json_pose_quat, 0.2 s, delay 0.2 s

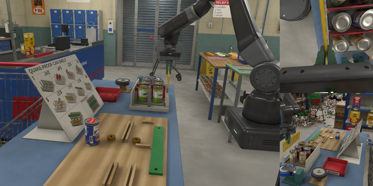R 447 -343 168, 0 1 -100, 100 -1 0, 5. Base. Camera 487 913 419, 9 -95 -29, -99 -11 4
{"arm": {"position": [0.447, -0.343, 0.168], "rotation": [0.002, -0.711, -0.703, -0.004], "gripper": 0.005}, "base": [0.000, 0.000, 0.000]}

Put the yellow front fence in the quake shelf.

{"arm": {"position": [0.444, -0.349, 0.145], "rotation": [0.001, -0.711, -0.703, -0.001], "gripper": 0.000}}
